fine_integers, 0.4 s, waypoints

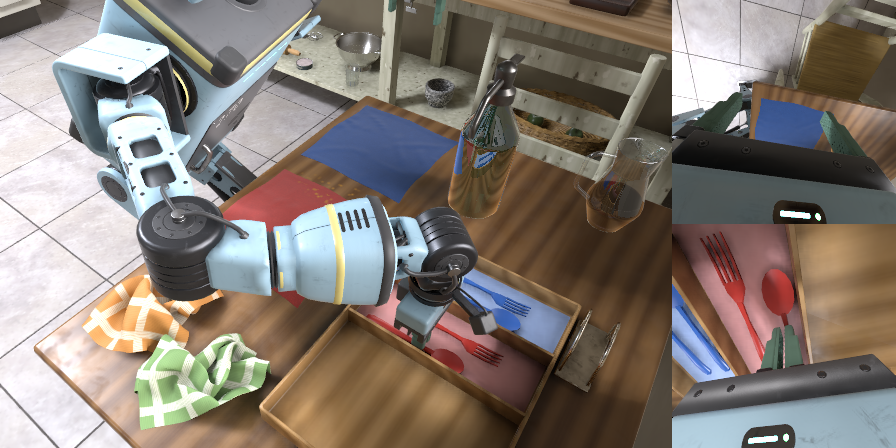R 612 -331 785, 0 -1 -100, -24 -97 1, 5. L 370 362 981, 0 0 -100, 97 -26 0, 110. Base. Camera 657 -763 1446, -28 65 -71, 92 39 0
61153,-33145,78508,31137,-3733,-57,473,37002,36191,98134,-24879,-19103,26,11000,0,0,0

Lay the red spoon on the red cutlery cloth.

61250,-33373,78563,31117,-3748,-22,2200,37002,36188,98133,-25038,-18945,19,11000,-48,31,-3
